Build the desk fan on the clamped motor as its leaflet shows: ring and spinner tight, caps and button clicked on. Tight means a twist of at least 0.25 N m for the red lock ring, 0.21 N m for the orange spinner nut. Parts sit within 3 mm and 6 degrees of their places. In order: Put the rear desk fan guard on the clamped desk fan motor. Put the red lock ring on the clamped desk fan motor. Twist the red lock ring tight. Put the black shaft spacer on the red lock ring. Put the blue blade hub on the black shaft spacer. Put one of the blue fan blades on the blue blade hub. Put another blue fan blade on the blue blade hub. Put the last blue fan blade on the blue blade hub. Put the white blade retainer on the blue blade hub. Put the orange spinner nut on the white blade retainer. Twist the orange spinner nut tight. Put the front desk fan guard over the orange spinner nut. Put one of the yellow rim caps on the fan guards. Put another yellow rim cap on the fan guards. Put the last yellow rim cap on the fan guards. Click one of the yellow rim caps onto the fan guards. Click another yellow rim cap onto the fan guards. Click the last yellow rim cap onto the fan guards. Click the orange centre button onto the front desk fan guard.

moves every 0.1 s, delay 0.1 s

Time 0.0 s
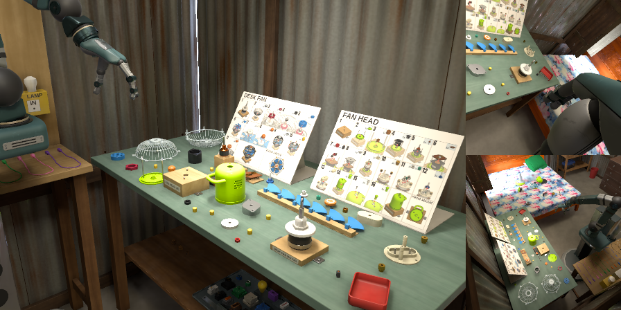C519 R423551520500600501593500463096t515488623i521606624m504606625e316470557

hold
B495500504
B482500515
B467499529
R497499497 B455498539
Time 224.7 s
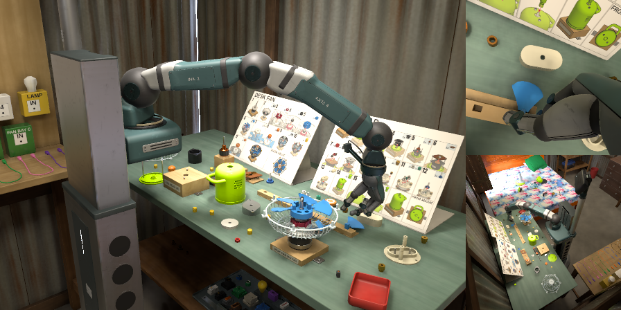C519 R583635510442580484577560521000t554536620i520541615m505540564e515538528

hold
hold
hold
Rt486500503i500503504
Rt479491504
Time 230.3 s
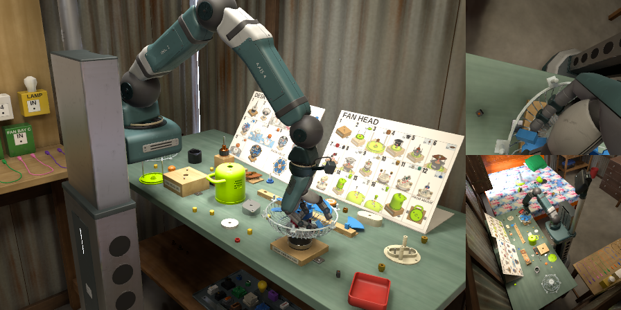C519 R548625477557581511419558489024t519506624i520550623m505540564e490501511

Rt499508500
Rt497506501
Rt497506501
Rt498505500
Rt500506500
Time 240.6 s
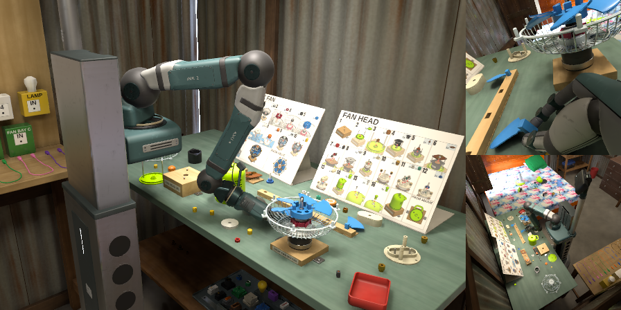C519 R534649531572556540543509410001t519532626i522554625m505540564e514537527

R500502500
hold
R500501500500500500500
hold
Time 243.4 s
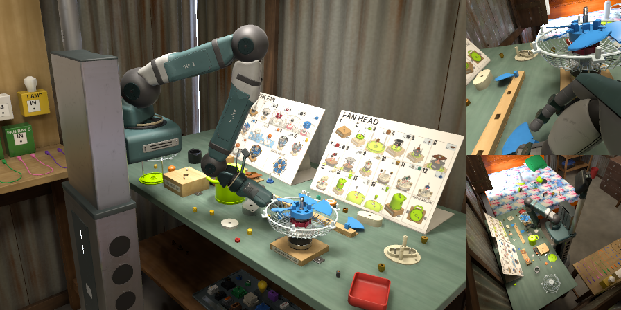C519 R534639533557570542551509415013t519516625i521549623m505540564e508516530

R509480514489480525500
R508481513489479525500
R508485508489477524500
R507490503489476523500
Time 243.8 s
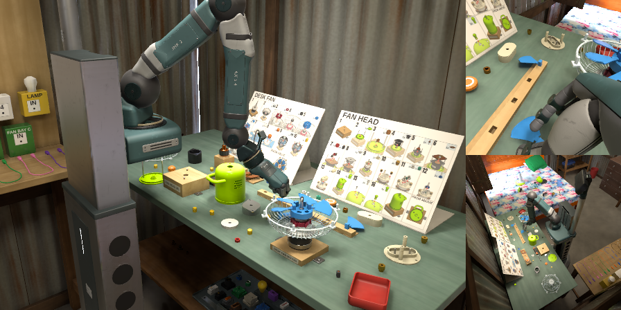C519 R536632538514591539571518432013t519516625i521549623m505540564e493493537

R506494499491476522500
R505496497492475521500
R505498496494473521500
R504500496496473521500
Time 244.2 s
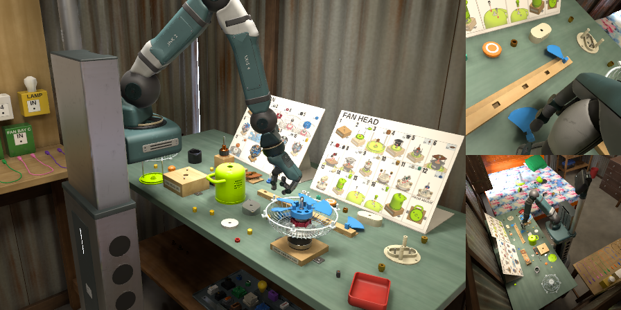C519 R537630536472593525584536459013t519516625i521549623m505540564e490491538

R503500497498473520500
R503500497499475518500
R502501498500481513500
R501501499501488508500
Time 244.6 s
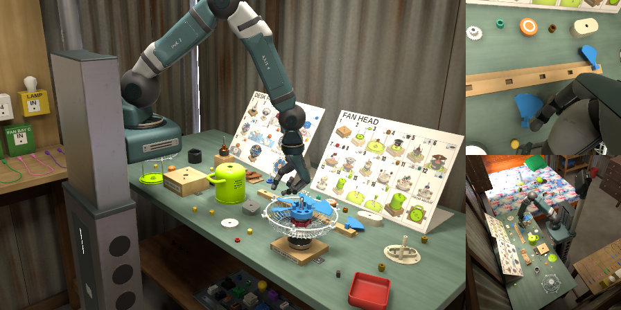C519 R537630534443582508581557488013t519516625i521549623m505540564e495496538

R500500500501494504500
hold
hold
R500500500500501500500
hold
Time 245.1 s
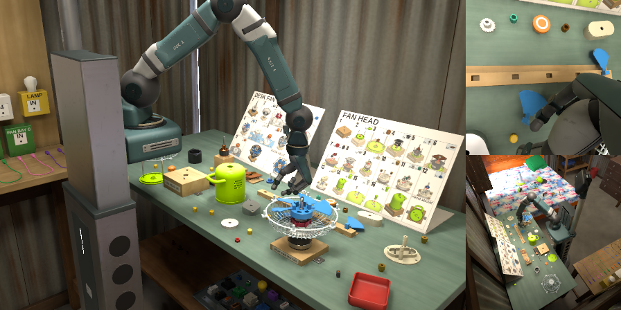C519 R537630534440580505580560493013t519516625i521549623m505540564e496497538

Rt506510500i500496497
Rt513515500
Rt512515500i500496497
Rt511512499i500496497
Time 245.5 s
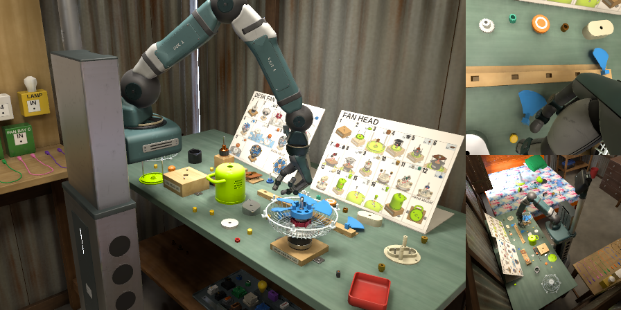C519 R537630534440580506579560493001t528527625i521546620m505540564e496497538

Rt509507499i500496497
Rt508504498i499497497
Rt507501498
Rt507500498i500500499
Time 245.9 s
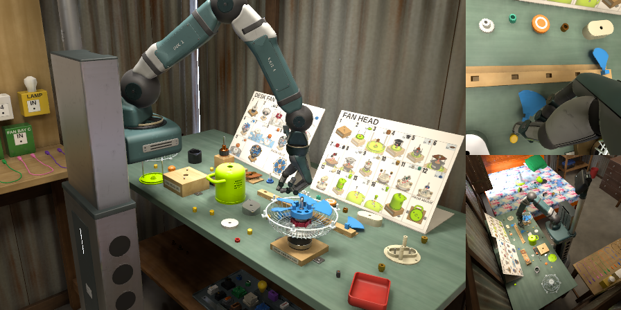C519 R537630534440580506580560493000t539536624i520541616m505540564e496497538

Rt507500499
Rt506500499
Rt506500499
Rt506501498
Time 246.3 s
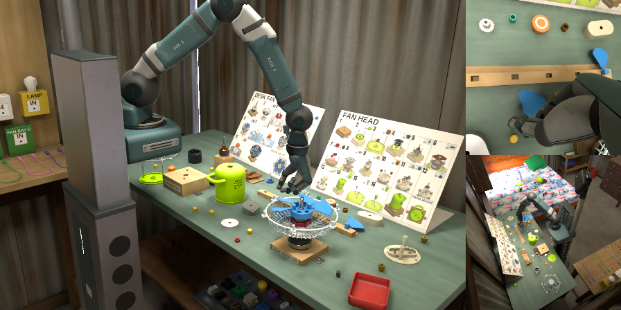C519 R537630534440580506580560493000t547535622i520541616m505540564e496497538

Rt506501498
Rt499500500
Rt502500499
hold
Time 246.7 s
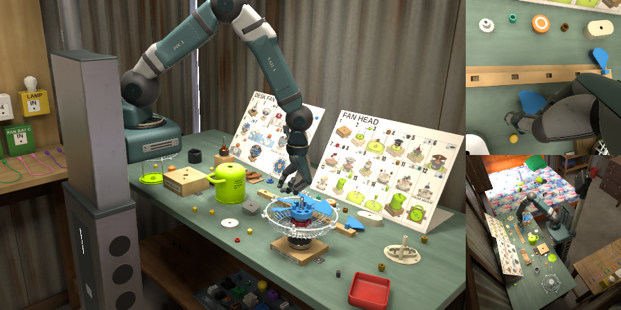C519 R537630534440580506580560493000t552536620i520542616m505540564e496497538

hold
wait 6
R500504499
R500509497
R500517494500501501500
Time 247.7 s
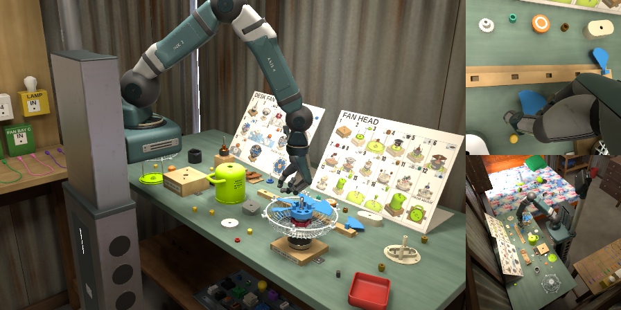C519 R537631534440580506579560493000t554536620i520542616m505540564e498499537

R500524492500502502500
R500526491500502502500
R500524492500501502500
R500518496
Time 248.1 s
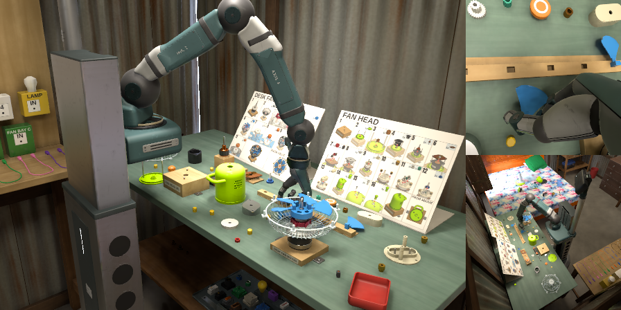C519 R537641531438578507577563491000t554536620i520542616m505540564e503507534

R500513499
R500511500
R500509500
R500507500
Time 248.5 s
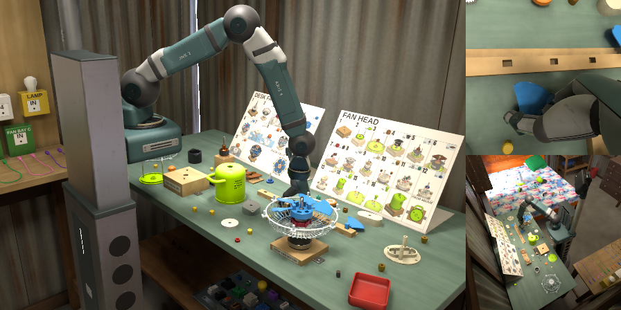C519 R537647530437578508577563491000t554536620i520542616m505540564e506511533

R500504500
hold
hold
hold
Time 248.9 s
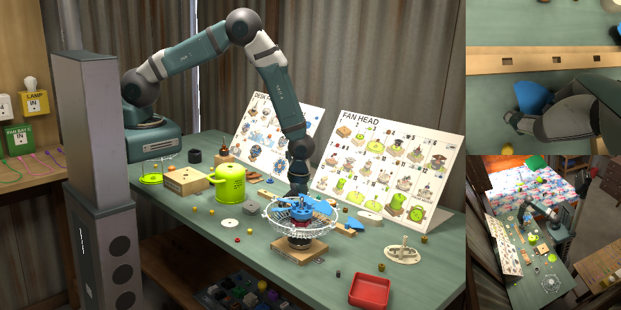C519 R537649530437578508577563491000t554536620i520542616m505540564e506512533

Rt500498500
R501501501
hold
R500500500
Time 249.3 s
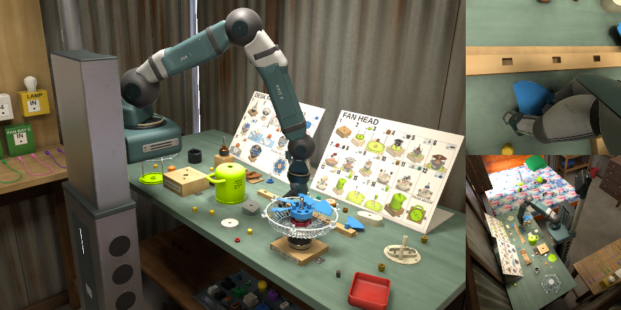C519 R537649530438578508577563491000t554534620i520541616m505540564e506512533

hold
Rt500501500
Rt496499501
Rt496498502
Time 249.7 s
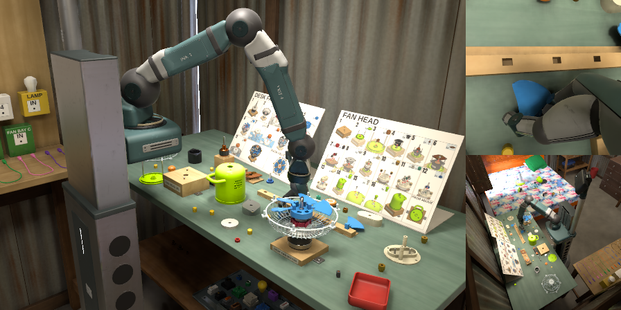C519 R537649530438578508577563491000t554534620i520542616m505540564e506512533

Rt496500501
Rt496501501
Rt496501501
Rt496501501
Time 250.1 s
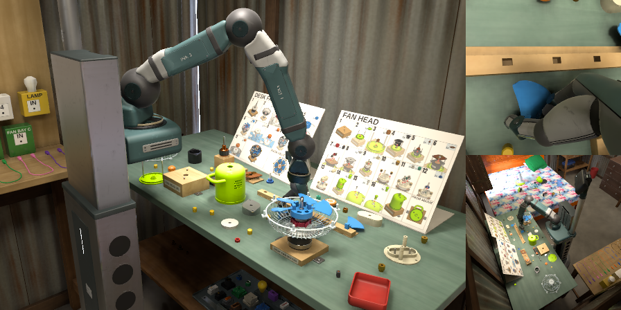C519 R537649530438578508577563491000t549533621i520541616m505540564e506512533

Rt496501501
Rt496501501
Ri500499500
Rt496503501
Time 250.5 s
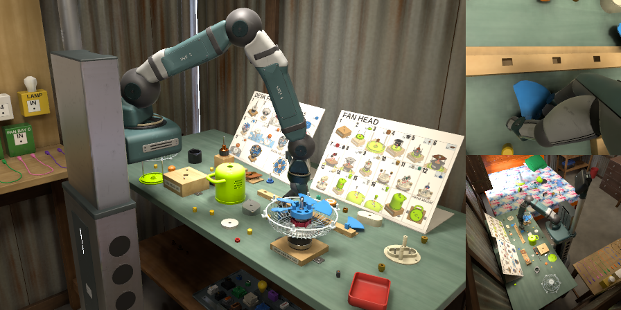C519 R537649530438578508577563491000t546533622i520541616m505540564e506512533

Rt496504500
hold
hold
hold
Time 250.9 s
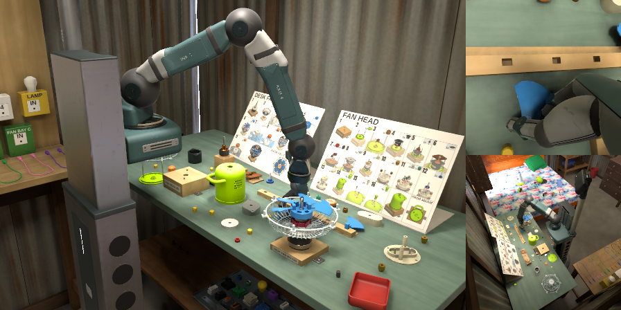C519 R537649530438578508577563491000t545533623i521541616m505540564e506512533

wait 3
R500500500
R500499500
R500496500
R500493501
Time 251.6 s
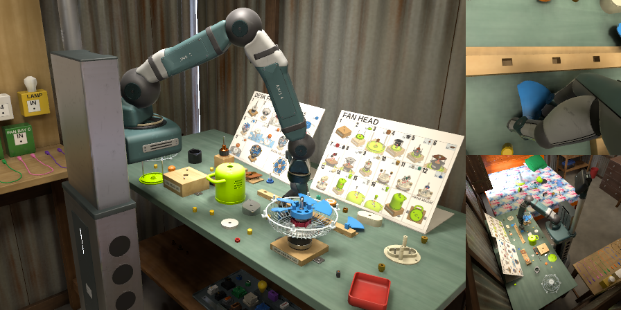C519 R537648530438578507577563491000t544534623i521541616m505540564e506511533

R501490501
R501488502
R504487506500497500500
R508486510500494500500
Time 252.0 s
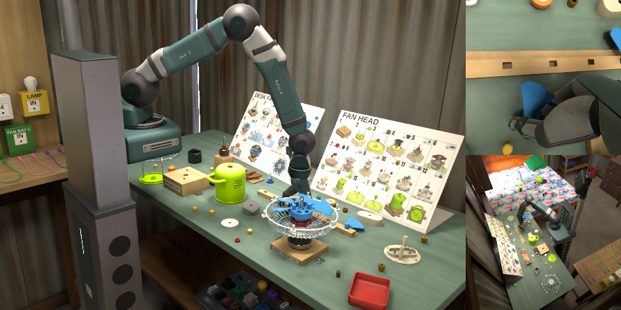C519 R538644531438578507577563492000t544535622i521541616m505540564e504508535

R513489517500490499500
R517493523500486499500
R520496527500483499500
R521498527500482499500
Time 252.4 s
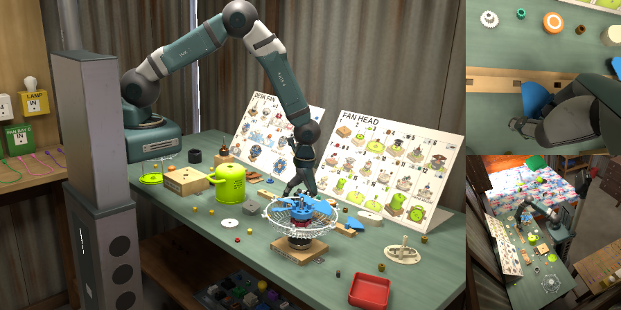C519 R544640539438579496578562505000t544535622i521541616m505540564e505508542

R518500524500485498500
R514502519500489499500
R509502512500494499500
R504501506500497499500
